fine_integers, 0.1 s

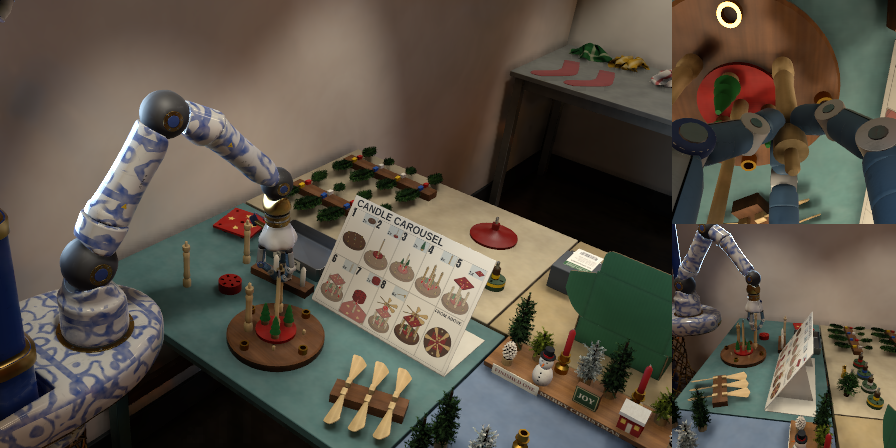R 484 -141 888, 4 -5 -100, 80 -60 6, 7, tips 0 -8 144, 11 7 145, -12 7 145. Base. Camera -660 -1124 1937, 70 50 -51, 62 -78 9
48438,-14124,88785,27574,13711,262,709,0,-812,14441,1117,692,14521,-1161,666,14547,0,0,0

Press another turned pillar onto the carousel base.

48456,-14125,88277,27570,13706,263,4157,0,2187,12137,-2789,-1604,10420,2930,-1443,10250,-1,3,1
